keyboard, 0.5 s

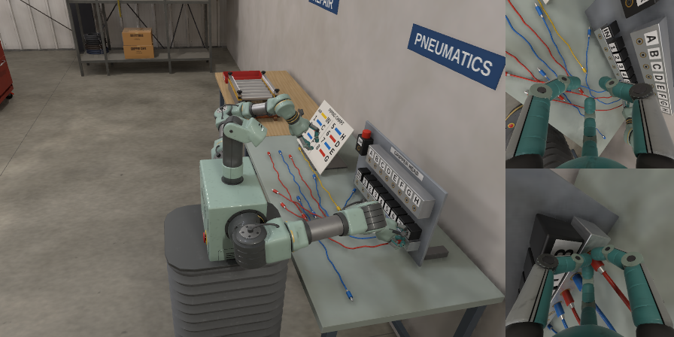R 630 1019 1152, 78 60 15, -59 80 -12, 4, tips 0 -5 139, 13 3 143, -12 3 143. L 289 783 1504, 60 79 12, 77 -62 16, 31, tips 0 24 147, 20 -12 147, -20 -11 146. Base. Camera 1112, 2 52 85, 100 -4 0

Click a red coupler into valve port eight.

R> a10 f1 s2 x4 thumb 0 -1 1 index 0 1 0 middle -1 0 0
